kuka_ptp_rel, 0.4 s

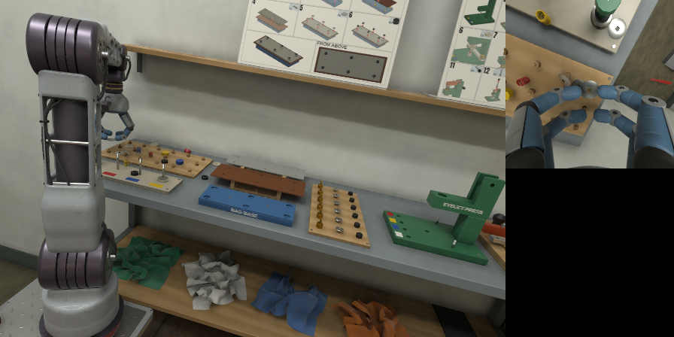R joints -25 -1 102 1 79 -88, 657 176 46, -1 1 -100, -39 92 1, 20, tips 18 -18 131, 18 18 131, -18 12 128, -18 -12 128. Torso joints 52. Base. Camera -172 -417 379, 92 14 -36, 21 -97 15

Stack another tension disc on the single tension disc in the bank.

PTP_REL {A1 10.98, A2 -8.52, A3 6.40, A4 0.13, A5 2.27, A6 2.53}
GRIP(5.3)
SET_thumb({thumb_x 0.0, thumb_y -1.0, thumb_z 1.0})
SET_index({index_x 0.0, index_y 1.8, index_z 0.4})
SET_middle({middle_x 0.0, middle_y 2.2, middle_z 1.1})
SET_ring({ring_x 0.0, ring_y -1.6, ring_z 1.0})
